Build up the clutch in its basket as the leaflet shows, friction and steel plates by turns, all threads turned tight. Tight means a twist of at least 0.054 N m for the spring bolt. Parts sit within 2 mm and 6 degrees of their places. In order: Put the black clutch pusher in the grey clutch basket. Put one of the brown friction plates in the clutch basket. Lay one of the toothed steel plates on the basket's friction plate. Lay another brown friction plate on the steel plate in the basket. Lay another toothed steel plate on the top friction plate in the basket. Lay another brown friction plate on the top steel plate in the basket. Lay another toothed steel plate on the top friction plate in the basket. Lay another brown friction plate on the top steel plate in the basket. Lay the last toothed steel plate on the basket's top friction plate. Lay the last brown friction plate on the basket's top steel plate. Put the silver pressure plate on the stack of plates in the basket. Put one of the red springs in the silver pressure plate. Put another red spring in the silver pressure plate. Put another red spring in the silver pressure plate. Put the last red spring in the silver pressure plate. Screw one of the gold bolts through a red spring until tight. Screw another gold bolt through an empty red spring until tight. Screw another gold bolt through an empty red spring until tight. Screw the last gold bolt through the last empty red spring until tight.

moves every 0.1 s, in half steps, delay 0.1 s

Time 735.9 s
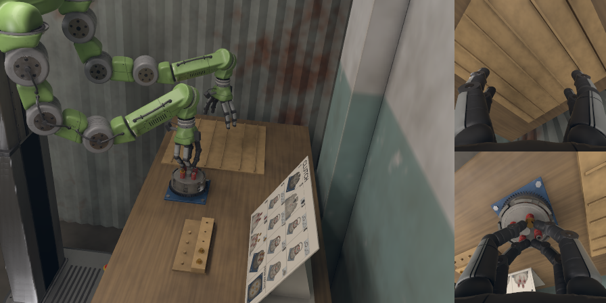C531 R482721590508600496543500590010t518487647i518513647m482508646r482493646e408685567 L508716675500600500436500576126t518576646i518424646m482429647r482572647e432664661

R497496514502384500500t500497500
R495498514502382500500t500499500i500502500m500504500r500495500
R493498513500382498500i500500499m500504500r500495500
R489500511500382498500
R485498507500382500500m500502501r500497501
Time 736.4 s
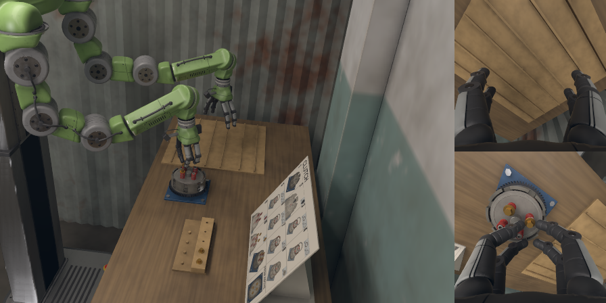C531 R481721595508600505443500582016t518484647i518516647m482513646r482487646e407682566 L508716675500600500436500576126t518576646i518424646m482429647r482572647e432664661

R482498506500382500500
R482498502500382500500
R482498500502382500500
R482498496500382500500
R483498491500384500500m500501500
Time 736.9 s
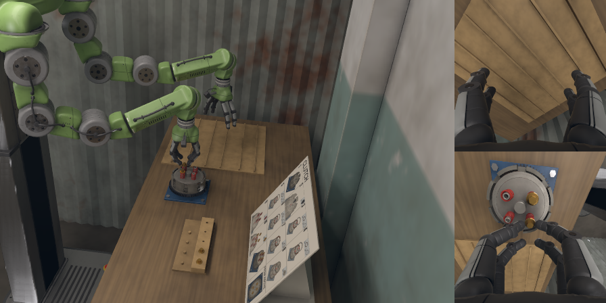C531 R477721597499600510401500486016t518484647i518516646m482515647r482484647e407677566 L508716675500600500436500576126t518576646i518424646m482429647r482572647e432664661

R485498489500382500500
R487500487500382500500
R489498485500382500500
R492498483500382500500
R496500482500382500500
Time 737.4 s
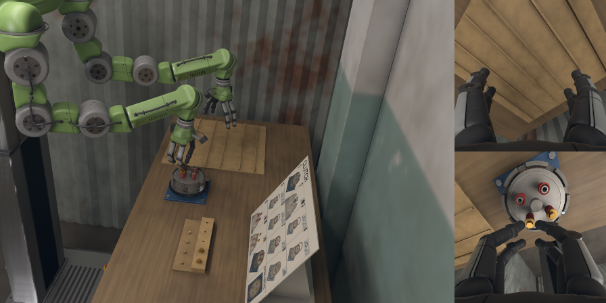C531 R474721594491600503466500406016t518484647i518516646m482516647r482484647e407669566 L508716675500600500436500576126t518576646i518424646m482429647r482572647e432664661

R499502484500386500500
R501500486500406500500
R501500490500432500500e500476500 Le504502500
R499500494500464500500
R498498496500488500500
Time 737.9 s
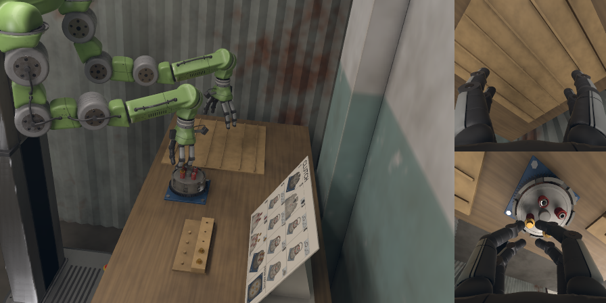C531 R474721590492600495554500416016t518484647i518516646m482516647r482484647e407663566 L508716675500600500436500576126t518576646i518424646m482429647r482572647e432665661

hold
hold
Rt500504500i500498501m500497500r500503500
Rt500506500i500496501m500494500r500506500
Rt500506500
Rt500501499i500494500m500494500r500506500
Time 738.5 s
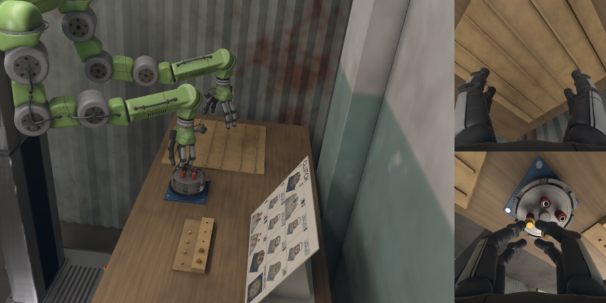C531 R474721590492599494558500419012t518487647i518515647m482514647r482486647e407662566 L508716675500600500436500576126t518576646i518424646m482429647r482572647e432665661

Ri500498500m500494500r500506500
Ri500498499m500494500r500506500
Rt500505498i500494497m500497498r500503498
Rt500509497i500490496m500493496r500507496
R498500500500502500500i500490496
